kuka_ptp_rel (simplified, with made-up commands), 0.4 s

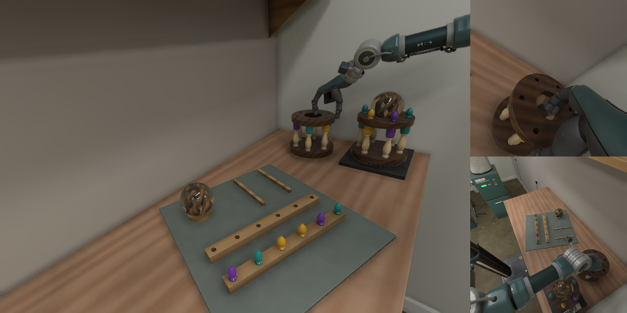R joints 84 85 -95 85 -103 42 -159, 537 -536 167, 2 -1 -100, 97 -24 2, 64, tips 15 6 125, 23 84 126, 7 85 126, -10 42 58, -22 41 54. Torso joints 793. Base. Camera 300 300 421, 57 -70 -44, -80 -60 -9

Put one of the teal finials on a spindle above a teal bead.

PTP_REL {A1 0.49, A2 0.15, A3 0.73, A4 0.21, A5 0.17, A6 1.22, A7 -0.32}
GRIP(68.4)
SET_thumb({thumb_x 0.0, thumb_y 1.5, thumb_z 0.0})
SET_index({index_x 0.9, index_y -0.4, index_z 0.1})
SET_ring({ring_x 0.2, ring_y -2.8, ring_z 4.7})
SET_little({little_x 0.1, little_y -0.7, little_z 3.7})
